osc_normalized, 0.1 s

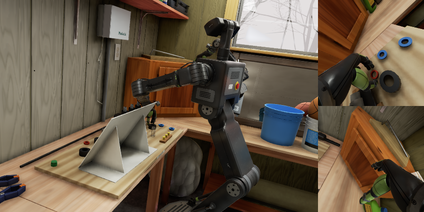R 385 -428 445, 0 0 -100, 100 0 0, 96, tips 15 -12 123, 21 106 124, 4 106 125, -13 107 122, -28 104 102. L 483 -23 41, -1 0 -100, -17 99 0, 38, tips 15 -20 124, 24 -73 126, 7 -74 125, -10 -40 66, -22 -39 59. Base. Camera -572 1315 584, 58 -78 -24, -78 -62 12

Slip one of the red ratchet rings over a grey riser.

[0.000, 0.000, 0.000, 0.000, 0.000, 0.000, -1.00, 0.000, 0.000, 0.000, 0.000, 0.000, 0.000, 0.000, 0.000, 0.000, 0.000, 0.000, 0.000, 0.000, 0.000, 0.000, 0.000, 0.002, -0.015, 0.000, 0.000, 0.000, 0.20, 0.000, 0.000, 0.000, 0.000, 0.000, 0.000, 0.000, 0.000, 0.000, 0.000, 0.000, 0.000, 0.000, 0.000, 0.000, 0.000, 0.000, 0.000]
